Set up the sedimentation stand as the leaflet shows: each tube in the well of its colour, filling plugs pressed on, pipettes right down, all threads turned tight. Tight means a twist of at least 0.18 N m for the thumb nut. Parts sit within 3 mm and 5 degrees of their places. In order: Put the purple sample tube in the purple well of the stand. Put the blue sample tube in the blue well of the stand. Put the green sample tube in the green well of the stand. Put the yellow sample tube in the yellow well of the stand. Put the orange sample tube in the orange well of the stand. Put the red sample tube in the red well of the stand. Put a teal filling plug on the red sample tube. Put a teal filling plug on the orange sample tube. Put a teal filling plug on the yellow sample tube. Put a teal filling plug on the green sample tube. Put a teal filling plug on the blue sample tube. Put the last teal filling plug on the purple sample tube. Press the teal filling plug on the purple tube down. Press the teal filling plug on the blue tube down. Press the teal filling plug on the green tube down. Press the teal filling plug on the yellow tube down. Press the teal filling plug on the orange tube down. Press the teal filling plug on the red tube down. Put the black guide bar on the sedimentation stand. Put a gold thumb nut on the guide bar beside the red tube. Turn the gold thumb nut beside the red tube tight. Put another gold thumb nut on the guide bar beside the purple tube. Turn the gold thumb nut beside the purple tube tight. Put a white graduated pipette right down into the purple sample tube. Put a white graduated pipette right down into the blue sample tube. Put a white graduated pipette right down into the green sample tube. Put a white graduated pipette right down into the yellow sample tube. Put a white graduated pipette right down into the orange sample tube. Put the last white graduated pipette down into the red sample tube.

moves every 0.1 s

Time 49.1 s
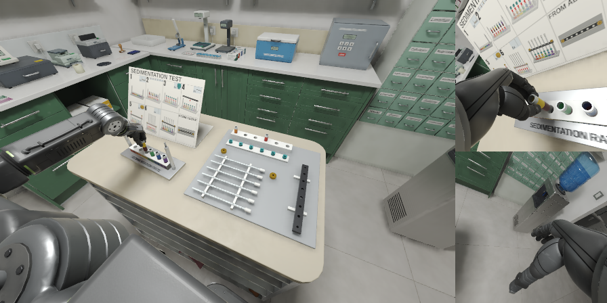C545 R619570267500600500585500553080t513490603i518589604m503590605r489590602l476588586e606510180 L414610374500600500511500401008t513471604i520448605m505452604r491464547l482465543e384564282 E529545

L502499499
Lt501495498i499506498l500500501
hold
L501499498i500505498m500499500r500501501
Lt501494498l501500501
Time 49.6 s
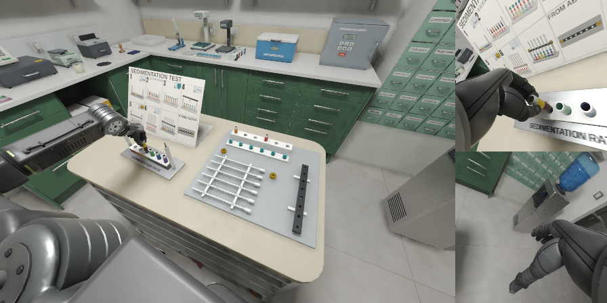C545 R619570267500600500585500553080t513490603i518589604m503590605r489590602l476588586e606510180 L415610374500600500511500401009t513471604i520448605m505452605r491464548l481465544e385564282 E529545

Lt501493498i499506498m500501500
L500499499l501500500
Lr500499499l500500499
L499501498501500500500t502493498
L498504497503500501500
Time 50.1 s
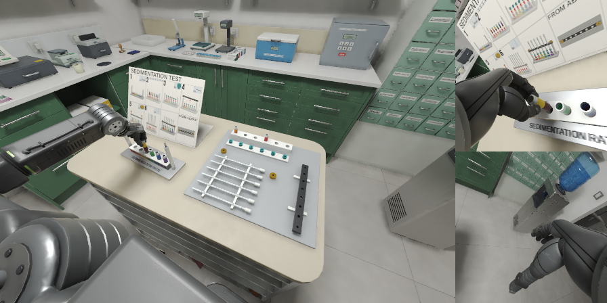C545 R619570267500600500585500553080t513490603i518589604m503590605r489590602l476588586e606510180 L415610374500600500511500401008t512471604i520448605m505452605r491464548l482465543e384564282 E529545

L497507497
L498509497
L499511498
L499513498
L499514499
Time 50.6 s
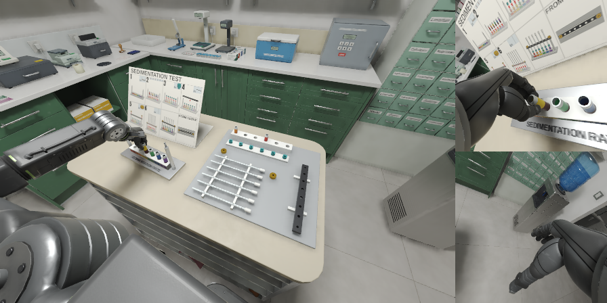C545 R619570267500600500585500553080t513490603i518589604m503590605r489590602l476588586e606510180 L414615373499600502511502401008t512471604i520448605m505452605r491464548l482465543e384564281 E529545

L500514499
L500510499
hold
hold
hold
